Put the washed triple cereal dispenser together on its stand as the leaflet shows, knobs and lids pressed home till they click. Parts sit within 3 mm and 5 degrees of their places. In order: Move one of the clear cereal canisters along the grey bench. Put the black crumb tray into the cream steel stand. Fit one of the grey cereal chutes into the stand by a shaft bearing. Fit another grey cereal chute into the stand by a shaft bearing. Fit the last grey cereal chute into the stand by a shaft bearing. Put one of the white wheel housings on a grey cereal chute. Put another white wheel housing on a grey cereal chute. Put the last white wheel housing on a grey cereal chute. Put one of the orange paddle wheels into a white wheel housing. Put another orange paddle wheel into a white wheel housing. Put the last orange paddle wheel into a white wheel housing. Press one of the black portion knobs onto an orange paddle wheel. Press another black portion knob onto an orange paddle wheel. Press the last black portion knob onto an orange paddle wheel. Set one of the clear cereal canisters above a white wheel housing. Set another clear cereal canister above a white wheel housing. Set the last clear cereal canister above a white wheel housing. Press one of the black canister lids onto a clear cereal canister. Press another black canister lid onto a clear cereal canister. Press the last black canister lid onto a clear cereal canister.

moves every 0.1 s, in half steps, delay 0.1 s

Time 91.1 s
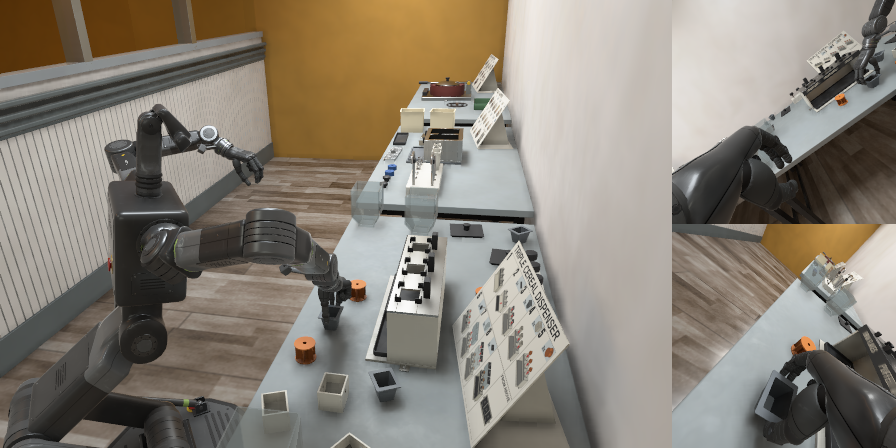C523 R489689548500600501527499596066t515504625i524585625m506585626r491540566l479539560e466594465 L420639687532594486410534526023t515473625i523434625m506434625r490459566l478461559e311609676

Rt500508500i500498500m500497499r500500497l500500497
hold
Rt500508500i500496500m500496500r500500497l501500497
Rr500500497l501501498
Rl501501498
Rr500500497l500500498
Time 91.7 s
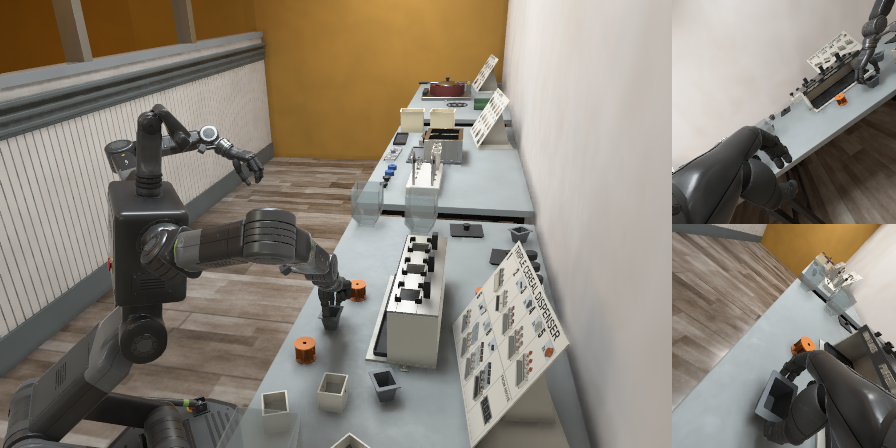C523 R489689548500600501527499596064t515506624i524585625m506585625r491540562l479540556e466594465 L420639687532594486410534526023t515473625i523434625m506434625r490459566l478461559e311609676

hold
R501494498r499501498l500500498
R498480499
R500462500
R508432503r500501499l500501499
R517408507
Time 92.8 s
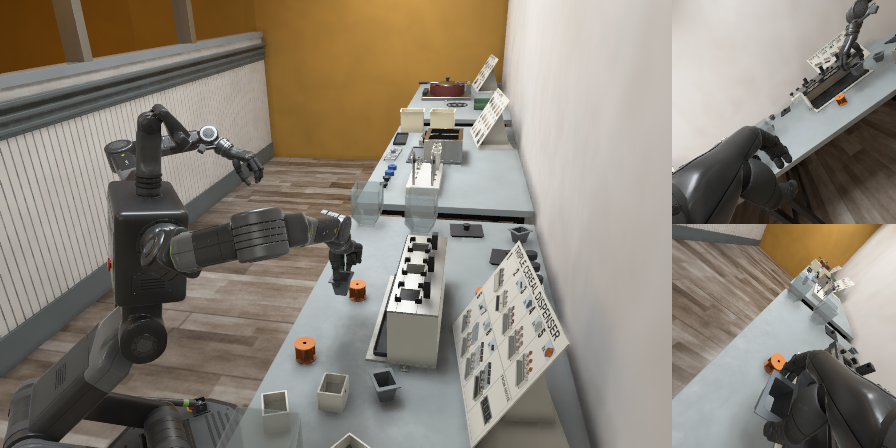C523 R500662553501600501526499597064t515506624i524585625m506585625r490541558l478541552e463591462 L419639687532594486410534526023t515473625i523434625m506434625r490459566l478461559e311609676

R604442504
R607450499
R607454497
R608456495
R608462495500500497500
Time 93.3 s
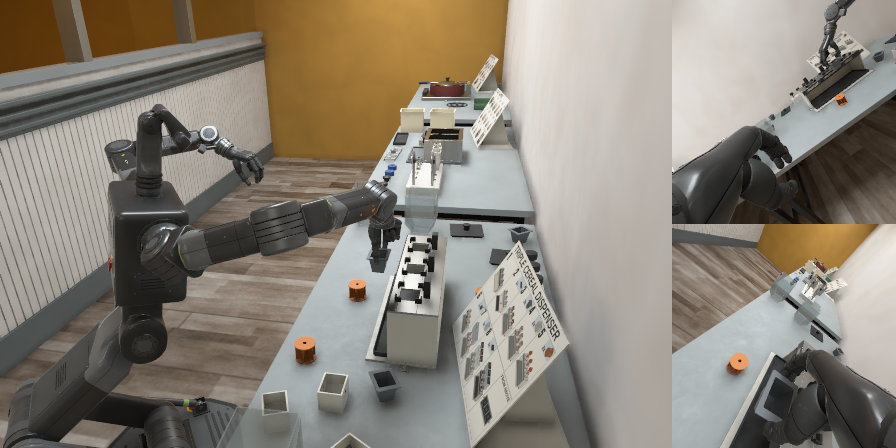C523 R526648555499600502525498597064t515506624i524585625m506585625r490541558l478541552e471593474 L420639687531594486410534526023t515473625i523434625m506434625r490459566l478461559e311609676

R594494497
R575528496
R544546495501500498500
R516542495
R502522497
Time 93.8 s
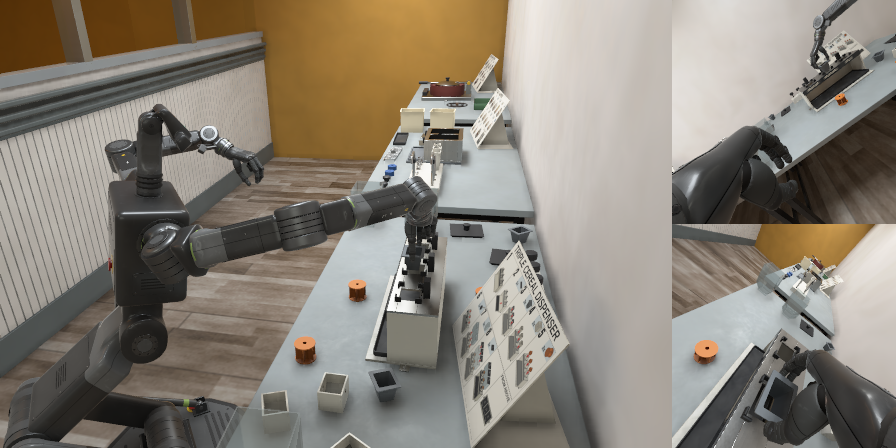C523 R547651555500600502524498597064t515506624i524585625m506585625r490541558l478541552e479601490 L420640687531594486410534526023t515473625i523434625m506434625r490459566l478461559e311609676

hold
R498498499
hold
hold
hold
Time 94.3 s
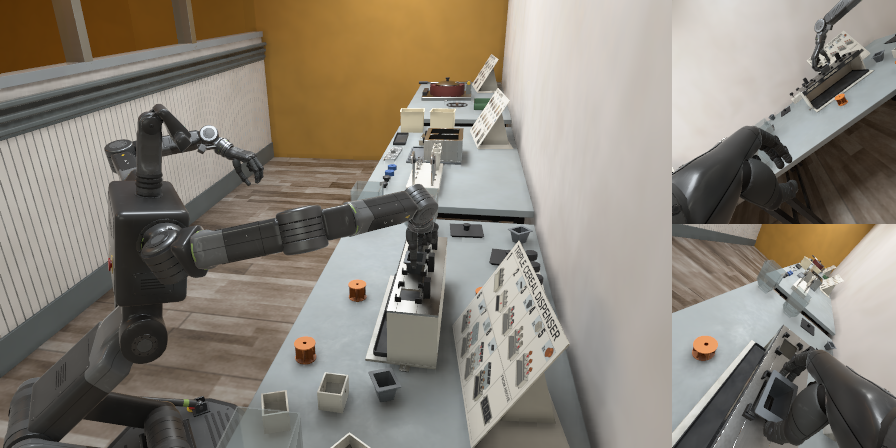C523 R548653555501600502524498597064t515506624i524585625m506585625r490541558l478541552e479602489 L420639687532594486410534526023t515473625i523434625m506434625r490459566l478461559e311609676

R498498499
R500500500
R499502502497500500500t501508500i499496500r500501499
R499504502
R499506502
R500508500
R500510497
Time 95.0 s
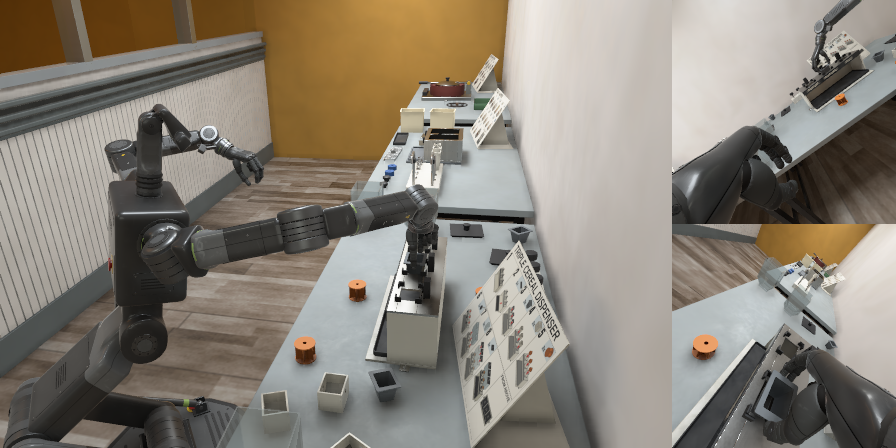C523 R548654556500600501524499597064t516506624i523585625m506585625r490542557l478541552e479602491 L420639687532594486410534526023t515473625i523434625m506434625r490459566l478461559e311609676

R500514497
R498516496
R498516499
R498512499
R498510499
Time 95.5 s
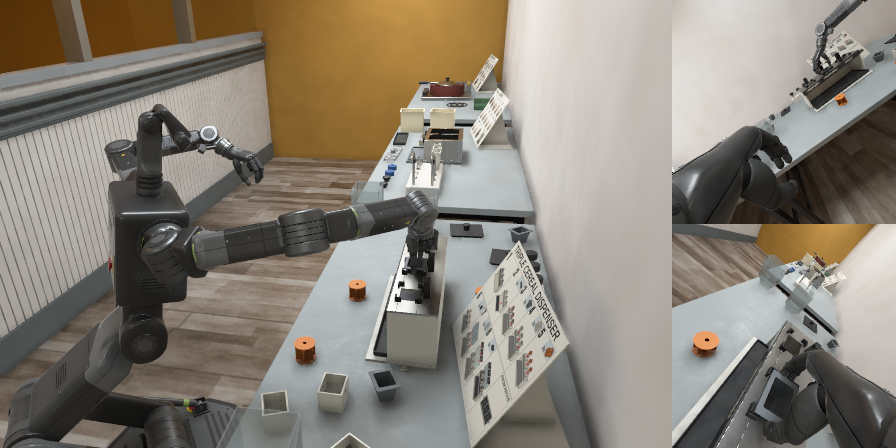C523 R548658556500600501524499597064t516506624i523585625m506585625r490542557l478541552e480604490 L420639687532594486410534526023t515473625i523434625m506434625r490459566l478461559e311609676

hold
hold
hold
hold
hold
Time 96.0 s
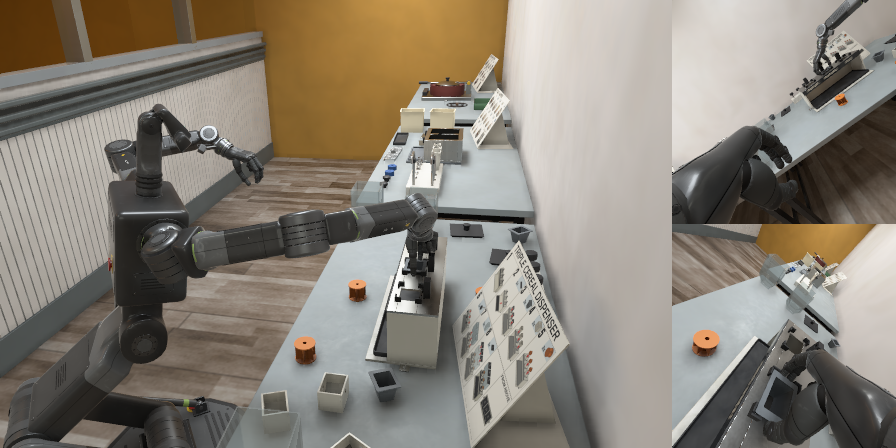C523 R548659556501600501524499597064t515506624i523585625m506585625r490542557l478541552e480604490 L420639687532594486410534526023t515473625i523434625m506434625r490459566l478461559e311609676

Rt500504500i500498500m500498500
Rt499500500i500499500m500499500
Rt500499500i500501500m500501500
Rt500499500i500502500m500502500
Rt500498500i500503500m500503500
Rt500497500i500503500m500504500
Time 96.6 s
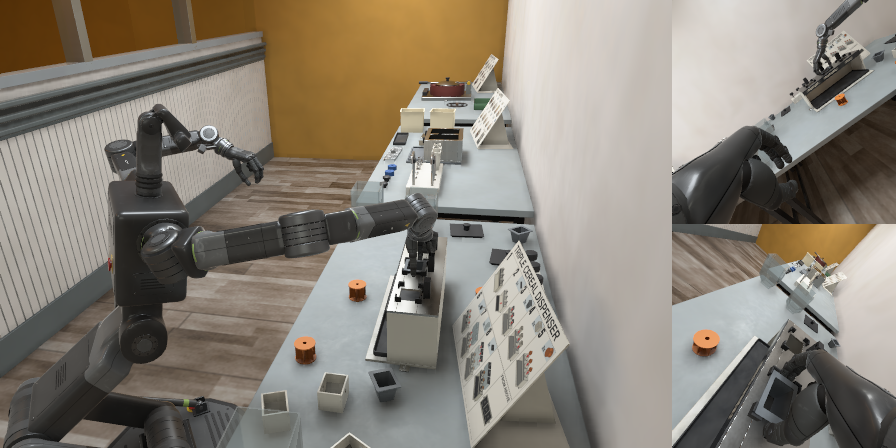C523 R548659556501600501524499597068t515504624i523587625m506587625r490542557l478541552e480604490 L420639687532594486410534526023t515473625i523434625m506434625r490459566l478461559e311609676

Rt500495500i500507500m500508500r500498503l500499502
Rr500498505l500499504
Rt500498500m500504500r500499505l500499503
Rr500499505
Rr500500506l500500502
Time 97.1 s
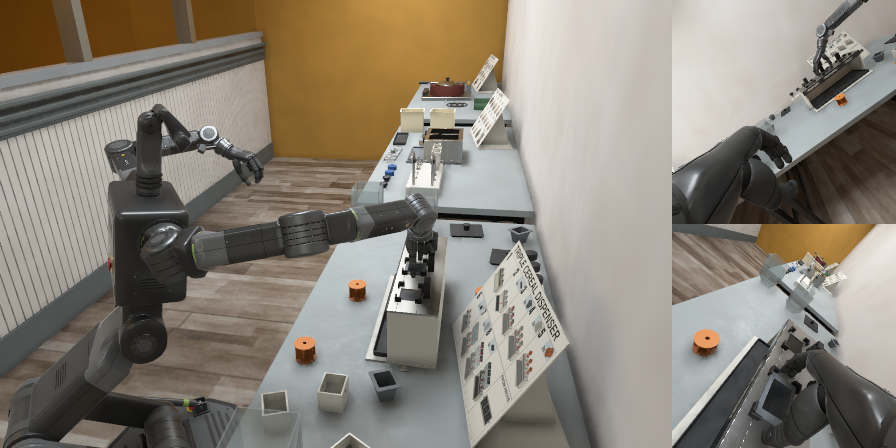C523 R548659556501600501524499597080t515499624i523594625m506594625r490540562l478540555e480604490 L420639687532594486410534526023t515473625i523434625m506434625r490459566l478461559e311609676

Rr500500506
Rr499501506
Rr499501505l500500502
hold
R500498497l501500501
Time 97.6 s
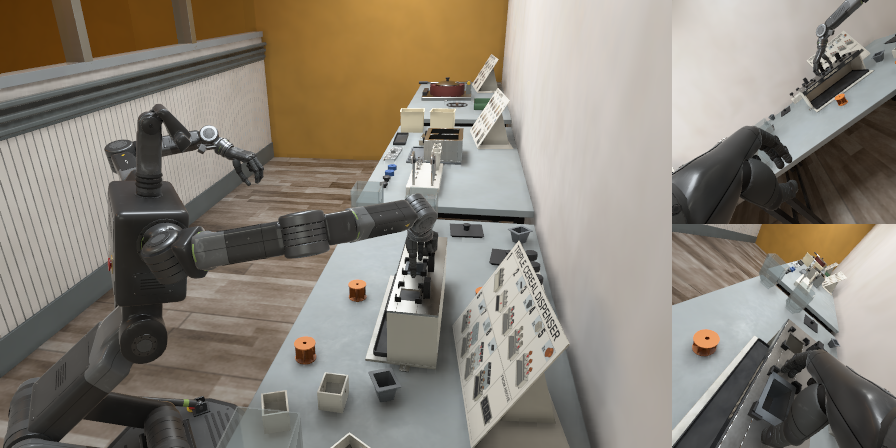C523 R548659556501600501524499597080t515499624i523594625m507594625r489540570l478540558e480604490 L420639687532594486410534526023t515473625i523434625m506434625r490459566l478461559e311609676

R500486497r500501499
R500468497r501500498l501499501
R498438499
R492416497r501499497
R474408488r500500498
